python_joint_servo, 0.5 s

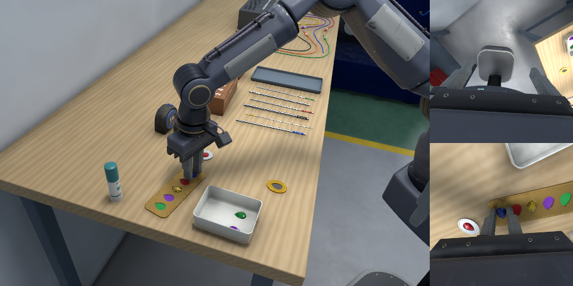R joints 46 42 18 74 -35 58 -119, 473 -517 17, 0 0 -100, 97 23 0, 20. L joints -38 36 2 73 -16 84 43, 445 -37 269, 0 0 -100, 0 -100 0, 110. Torso joints 526. Camera 787 -46 555, -49 -61 -63, -81 59 5
right.servo_j([0.803, 0.736, 0.322, 1.298, -0.609, 1.014, -2.085])
right.gripper.move(0.020)
left.servo_j([-0.672, 0.635, 0.026, 1.274, -0.284, 1.468, 0.757])
left.gripper.move(0.110)
torso.move(0.526)

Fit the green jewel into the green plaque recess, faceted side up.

right.servo_j([0.794, 0.697, 0.331, 1.300, -0.593, 1.054, -2.080])
right.gripper.move(0.030)
